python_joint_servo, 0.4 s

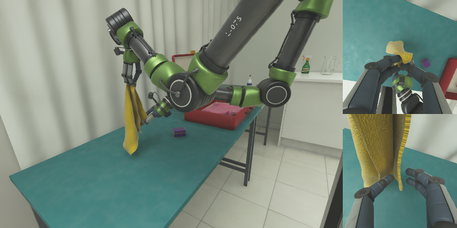R joints -24 9 91 27 -53 66, 652 29 179, 83 2 -56, 22 -93 28, 26, tips 0 -22 145, 12 21 147, -12 21 147. L joints -7 33 98 40 -99 119, 666 77 357, 25 -5 -97, 15 -98 9, 0, tips 0 10 144, 12 -6 146, -12 -4 145. Torso joints 708. Base. Camera 86 604 473, 56 -76 -33, -82 -58 -4
right.servo_j([-0.421, 0.150, 1.587, 0.466, -0.929, 1.153])
right.gripper.move(0.026)
right.move_thumb(0.000, -0.022, 0.145)
right.move_index(0.012, 0.021, 0.147)
right.move_middle(-0.012, 0.021, 0.147)
left.servo_j([-0.121, 0.570, 1.706, 0.694, -1.731, 2.080])
left.gripper.move(0.000)
left.move_thumb(0.000, 0.010, 0.144)
left.move_index(0.012, -0.006, 0.146)
left.move_middle(-0.012, -0.004, 0.145)
torso.move(0.708)
base.move(0.000, 0.000, 0.000)

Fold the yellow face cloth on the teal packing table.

right.gripper.move(0.011)
right.move_thumb(0.000, -0.014, 0.145)
right.move_index(0.012, 0.012, 0.147)
right.move_middle(-0.012, 0.014, 0.147)
left.servo_j([-0.121, 0.570, 1.707, 0.695, -1.731, 2.079])
left.move_thumb(0.000, -0.021, 0.125)
left.move_index(0.012, 0.019, 0.131)
left.move_middle(-0.012, 0.019, 0.132)
